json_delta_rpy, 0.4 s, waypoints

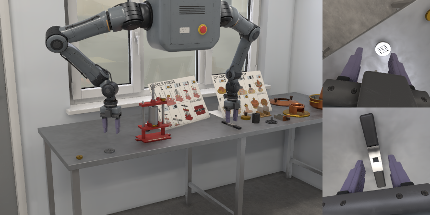R 285 -533 801, 0 -1 -100, 4 -100 1, 48. L 171 301 891, 0 0 -100, 67 74 0, 54. Base. Camera -1715 1017 1529, 86 -45 -25, -47 -88 0

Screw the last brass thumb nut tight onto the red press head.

{"right": {"position": {"x": 0.5, "y": -0.2, "z": 0.2}}, "left": {"position": {"x": 16.6, "y": 92.1, "z": -33.3}, "rotation": {"roll": -0.1, "pitch": -0.1, "yaw": 26.3}}, "base": {"forward": -0.1, "left": 0.0, "turn_left": 0.0}}
